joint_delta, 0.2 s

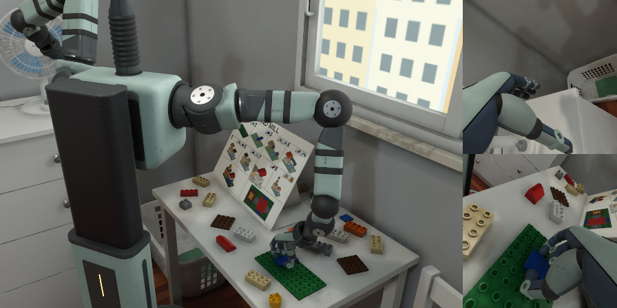R joints 121 73 -51 105 -40 -26 -130, 97 -409 15, -16 9 -98, 56 83 -2, 16, tips 14 19 91, 14 58 92, 5 37 53, -8 36 47. L joints 157 -2 -95 132 -73 -26 -45, 276 427 405, 0 0 -100, -100 0 0, 81, tips 13 10 103, 18 -89 104, 3 -90 105, -11 -90 102. Torso joints 736. Base. Camera -792 -671 792, 82 38 -43, 41 -91 -1

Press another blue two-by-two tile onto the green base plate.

R513506501498520498498485t500506497i501492497m500500501r500500501 L501499500499500498502500 T499 B500500500
